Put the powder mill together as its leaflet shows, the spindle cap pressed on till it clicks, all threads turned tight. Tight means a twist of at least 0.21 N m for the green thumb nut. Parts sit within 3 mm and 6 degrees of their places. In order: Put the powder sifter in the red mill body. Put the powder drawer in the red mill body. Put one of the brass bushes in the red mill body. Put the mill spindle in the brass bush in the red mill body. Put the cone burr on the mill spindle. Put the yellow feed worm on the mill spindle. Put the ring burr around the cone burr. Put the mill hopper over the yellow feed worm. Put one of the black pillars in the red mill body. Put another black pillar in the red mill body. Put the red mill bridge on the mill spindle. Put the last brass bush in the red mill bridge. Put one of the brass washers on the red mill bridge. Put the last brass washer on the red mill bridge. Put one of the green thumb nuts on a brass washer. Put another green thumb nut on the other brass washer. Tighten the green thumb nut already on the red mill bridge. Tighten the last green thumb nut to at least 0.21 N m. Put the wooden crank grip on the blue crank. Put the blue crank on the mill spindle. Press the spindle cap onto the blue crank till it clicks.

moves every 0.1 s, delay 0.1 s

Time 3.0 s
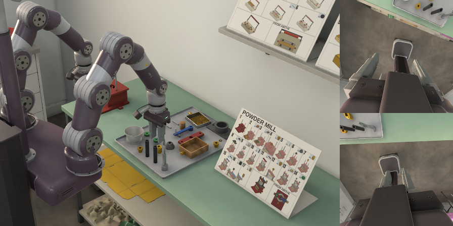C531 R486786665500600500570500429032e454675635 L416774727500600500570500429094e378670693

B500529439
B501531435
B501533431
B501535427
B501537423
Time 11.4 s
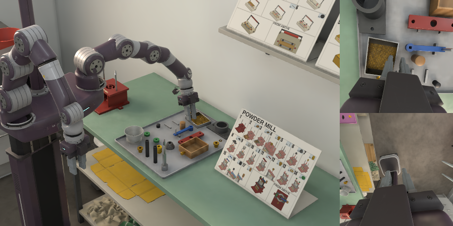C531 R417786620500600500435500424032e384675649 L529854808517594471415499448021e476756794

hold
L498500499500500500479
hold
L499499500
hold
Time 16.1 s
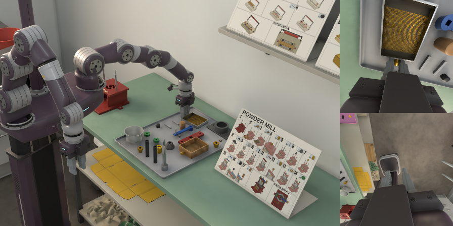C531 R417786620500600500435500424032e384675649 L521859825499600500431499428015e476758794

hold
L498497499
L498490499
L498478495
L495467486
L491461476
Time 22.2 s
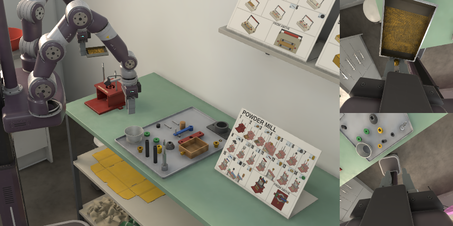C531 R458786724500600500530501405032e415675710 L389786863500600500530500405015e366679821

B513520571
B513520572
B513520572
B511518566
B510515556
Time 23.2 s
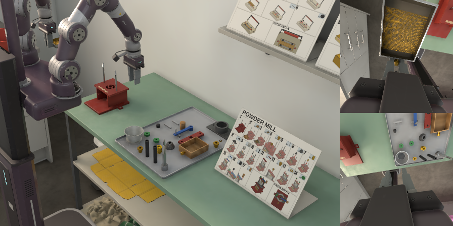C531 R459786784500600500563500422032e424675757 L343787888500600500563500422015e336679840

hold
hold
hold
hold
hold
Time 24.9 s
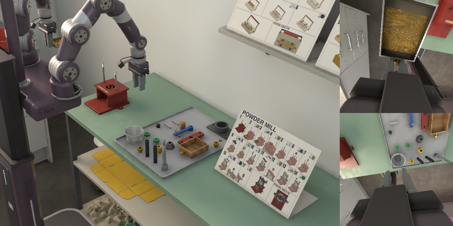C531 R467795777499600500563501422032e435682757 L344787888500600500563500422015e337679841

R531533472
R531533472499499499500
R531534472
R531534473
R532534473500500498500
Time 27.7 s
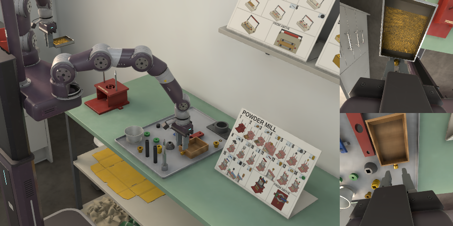C531 R513846739500600500564500423032e470734737 L344787888500600500563500422015e337679840

R500523501
R499520500
R499514500
R499506499
hold
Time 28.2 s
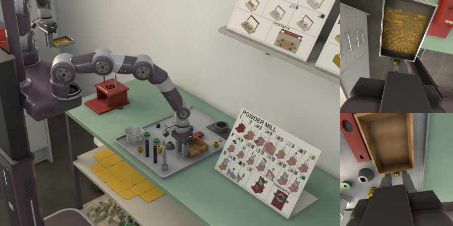C531 R513856740500600500564500423032e471744737 L344787888500600500563500422015e337679840

hold
R499499500
R499499500500500500468
hold
hold
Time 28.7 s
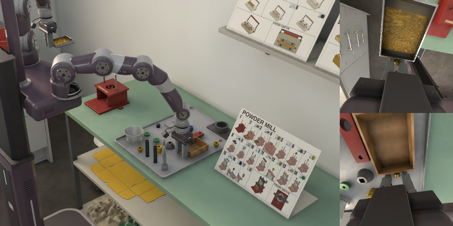C531 R513857740500600500564500423015e471744737 L344787888500600500563500422015e337679841

hold
R499498500
R499492500
R499483500
R494470504
R488460509
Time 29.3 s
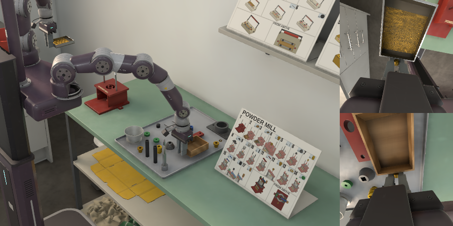C531 R513854740500600500564500423015e471741737 L344787888500600500563500422015e337679840

R481454514
R476453519
R474453521
R474453521
R474453520
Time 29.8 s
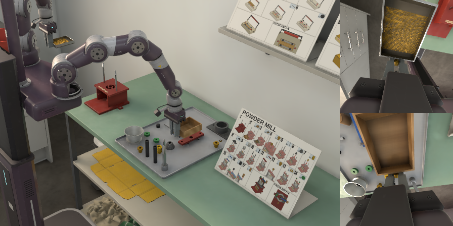C531 R504831748501600500564499423015e465715742 L344787888500600500563500422015e337679840

R474453520500501501500
R474453520
R474453520
R474453520
R474454520
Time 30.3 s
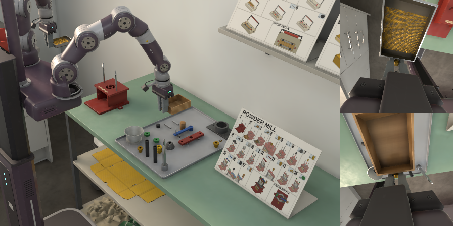C531 R489804760501600499563499423015e446689749 L344787888500600500563500422015e337679841

R478460518
R482466514
R486475510
R491484506
R496492503
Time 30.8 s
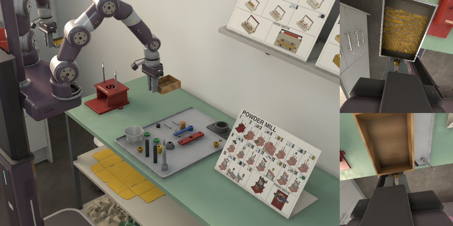C531 R480787767500600499563499423015e435679750 L344787888500600500563500422015e337679841

hold
hold
hold
hold
hold
R499499498
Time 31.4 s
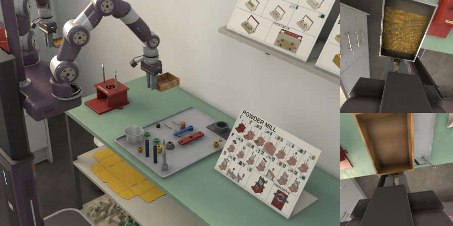C531 R479785768500600500563500423015e434679750 L344787888500600500563500422015e337679841

R500499498
hold
hold
hold
B499503500
B497512500
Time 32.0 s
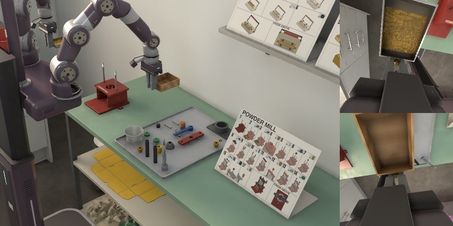C531 R479785768500600500563500423015e434678750 L344787888500600500563500422015e336679841

B495525499
R495497502500501499500 B493537499
B490548499
B488556498
B487560498
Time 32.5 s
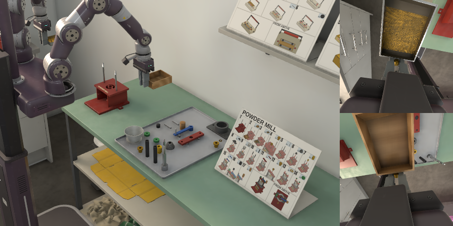C531 R465785779500600500562500422015e417678763 L330787899500600500562500422015e320679855

B487562498
B487561498
B488556498
B490549499
B492538499
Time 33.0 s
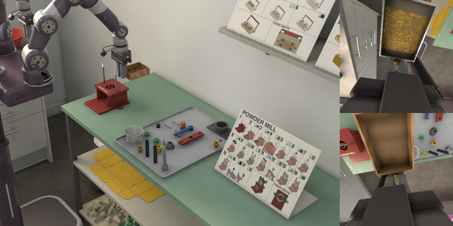C531 R440785799500600499562499421015e393678782 L306787920500600499562500421015e297679874

B494527499
B497514499
hold
hold
hold
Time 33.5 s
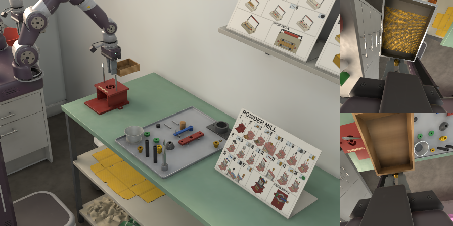C531 R432785804500600500562500421015e387679786 L299787926500600500562500421015e291679878

hold
hold
hold
hold
hold
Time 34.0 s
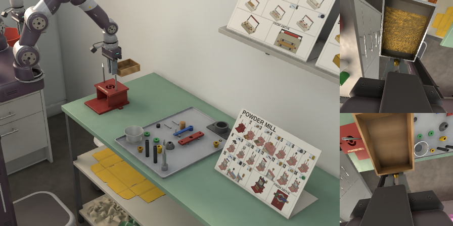C531 R432785805500600500562499421015e387678786 L298787926500600500562500421015e291679879

hold
hold
hold
hold
hold
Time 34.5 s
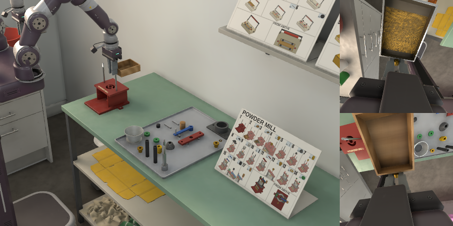C531 R433785804500600500562500421015e387678786 L299787926500600500562500421015e291679879

R499500499
R495504502
R489509505
R480517510
R472524515
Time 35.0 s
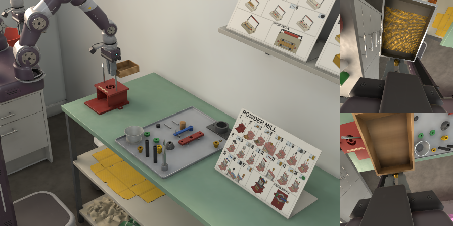C531 R430788806500600499562499421015e387679789 L299787926500600500562500421015e291679879

R467529518501499499500
R465532519
R463533520
R463533520
R463533520502500500500
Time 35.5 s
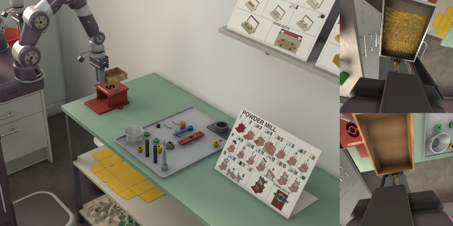C531 R414803816501600499562499422015e386684798 L299787926500600500562500421015e291679879

R463534520
R463534520502500500500
R463534520
R464534520502499500500
R465536519
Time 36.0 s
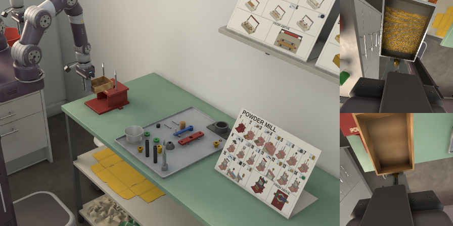C531 R395822827502600500562499422015e384696814 L299787926500600500562500421015e291679879

R470541515502500499500
R478543511501500498500
R488541506e500540530 Le500501500
R496535502
R500526500
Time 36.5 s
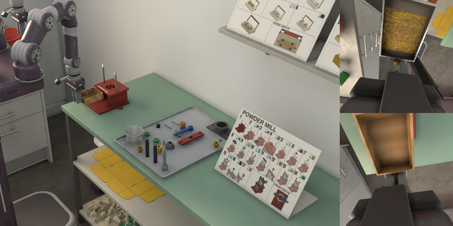C531 R382843834503600501563499422015e379716832 L299787926500600500562500421015e291679879

R501517498
R500507498
hold
hold
hold
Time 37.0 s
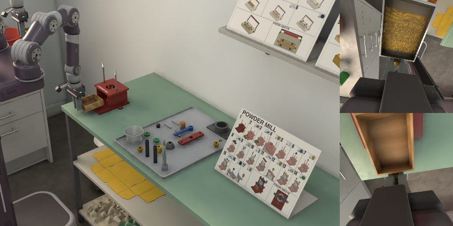C531 R382851834503600502563500422015e381724834 L299787926500600500562500421015e291679879

hold
hold
hold
R501500499
hold
hold
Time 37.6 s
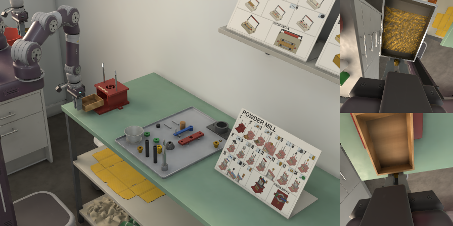C531 R382852835503600502563500422015e381725834 L299787926500600500562500421015e291679879

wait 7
R501501499500500500500
R502502500499500501500
R503503501
R503503501499500501500
R502503501
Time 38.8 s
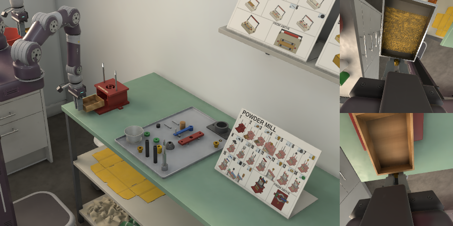C531 R383853835501600500563499422015e382726834 L299787926500600500562500421015e291679879

R502502502
R502502501500500501500
R503502501
R503503501
R502503501499500501500
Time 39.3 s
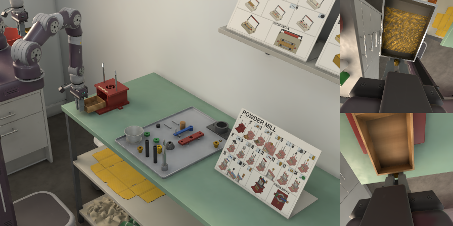C531 R385855837500600500563500422015e383728834 L299787926500600500562500421015e291679879

R502503501
R503503501
R503503501500500501500
R503503501
R503501501
